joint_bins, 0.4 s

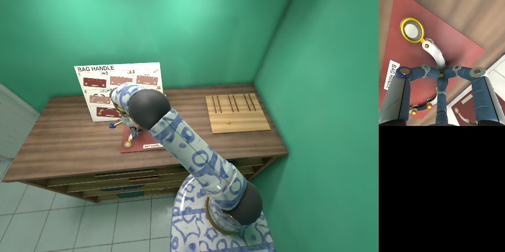R joints -50 51 -12 76 12 54 34, 479 379 26, 0 0 -100, 100 0 0, 9, tips 0 -13 132, 10 6 132, -11 6 132. Torso joints 518. Base. Head -6 56. Camera 11 144 711, 56 -6 -82, -10 -99 0

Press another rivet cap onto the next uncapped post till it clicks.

129 118 127 133 126 133 126 27 128 126 128 131 130 128 126 129 128 128 128 128 128 128 128
